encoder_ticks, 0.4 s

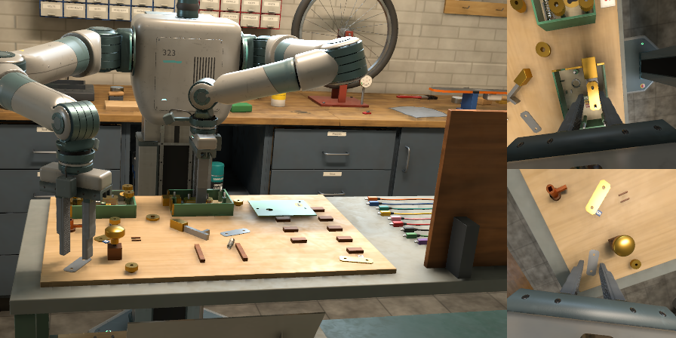R joints 87 35 -92 69 -91 85 -116, 741 -301 924, 0 0 -100, 50 87 0, 38. L joints 99 13 -108 125 -93 72 21, 414 -4 919, 0 0 -100, -100 0 0, 37. Torso joints 716. Base. Camera 2021 -291 1481, -93 24 -28, 23 97 7
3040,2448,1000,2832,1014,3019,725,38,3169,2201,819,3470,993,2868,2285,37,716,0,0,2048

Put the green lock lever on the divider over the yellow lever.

3034,2446,999,2829,1011,3013,725,38,3168,2202,818,3469,993,2868,2283,52,716,0,0,2048
